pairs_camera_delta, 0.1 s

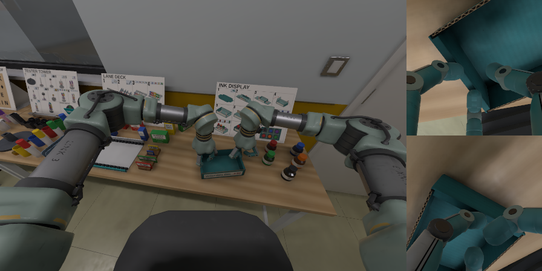R 175 95 643, 0 71 70, 11 70 -71, 13, tips 0 7 141, 16 9 108, -17 9 108. L 2 111 622, 0 72 70, 99 -7 8, 29, tips 0 23 147, 20 -11 145, -19 -11 145. Base. Head 0 44. Camera 1414, 0 -72 -69

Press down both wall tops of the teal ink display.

R: position x=+1 y=+12 z=+6 rotation rx=-0.9 ry=+0.1 rz=-0.1 grip=-3 thumb thumb_x=+0 thumb_y=-9 thumb_z=+7 index index_x=+0 index_y=+0 index_z=+0 middle middle_x=+1 middle_y=+0 middle_z=+1 | L: position x=-1 y=+10 z=+9 rotation rx=-0.3 ry=+0.2 rz=+0.0 grip=+1 thumb thumb_x=+0 thumb_y=+0 thumb_z=+0 index index_x=+0 index_y=-1 index_z=+2 middle middle_x=-2 middle_y=+0 middle_z=+2 | base forward=+0 left=+0 turn_left=+0.0
